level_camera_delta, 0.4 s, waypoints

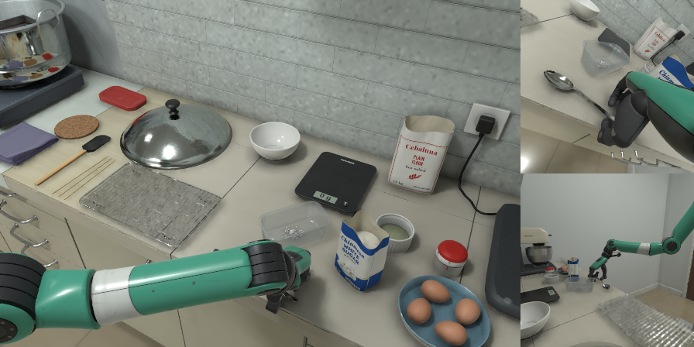R 60 754 528, 0 100 0, 56 0 83, 18, tips 24 31 134, 26 84 135, 8 54 92. Camera 754, 0 63 78, 100 -1 0

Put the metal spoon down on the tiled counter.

R500492500500500500503t499496499i498505500m500500501
